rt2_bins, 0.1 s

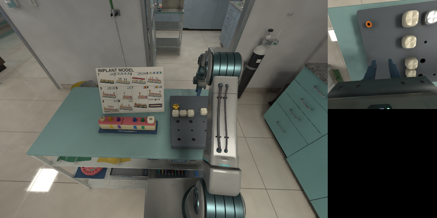R 679 -84 133, -1 1 -100, -100 4 1, 32. Base. Camera 2 149 737, 66 -1 -75, -2 -100 0

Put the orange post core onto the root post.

0 133 110 126 128 128 128 182 128 128 128
